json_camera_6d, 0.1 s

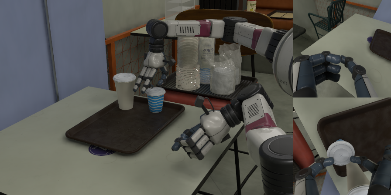R 36 -44 1531, -1 94 33, -65 24 -72, 36, tips 0 -28 129, 23 103 129, 0 26 131, -23 98 133. L 84 131 1021, -83 52 20, -1 -38 93, 0, tips 0 0 145, 23 -11 108, 0 -11 108, -23 -11 108. Camera 648, -3 -93 -38
{"right": {"position": [0.036, -0.044, 1.531], "rotation": [0.758, 0.226, -0.612, -0.653, 0.243, -0.718], "gripper": 0.036, "thumb": [0.000, -0.028, 0.129], "index": [0.023, 0.103, 0.129], "middle": [0.000, 0.026, 0.131], "ring": [-0.023, 0.098, 0.133]}, "left": {"position": [0.084, 0.131, 1.021], "rotation": [-0.559, -0.766, -0.318, -0.009, -0.378, 0.926], "gripper": 0.000, "thumb": [0.000, 0.000, 0.145], "index": [0.023, -0.011, 0.108], "middle": [0.000, -0.011, 0.108], "ring": [-0.023, -0.011, 0.108]}}

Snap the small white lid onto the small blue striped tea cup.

{"right": {"position": [0.036, -0.039, 1.533], "rotation": [0.769, 0.222, -0.600, -0.639, 0.306, -0.706], "gripper": 0.036, "thumb": [0.000, -0.028, 0.129], "index": [0.023, 0.103, 0.130], "middle": [0.000, 0.026, 0.131], "ring": [-0.023, 0.102, 0.129]}, "left": {"position": [0.084, 0.131, 1.021], "rotation": [-0.559, -0.766, -0.318, -0.009, -0.378, 0.926], "gripper": 0.000, "thumb": [0.000, 0.000, 0.145], "index": [0.023, -0.011, 0.108], "middle": [0.000, -0.012, 0.109], "ring": [-0.023, -0.011, 0.108]}}
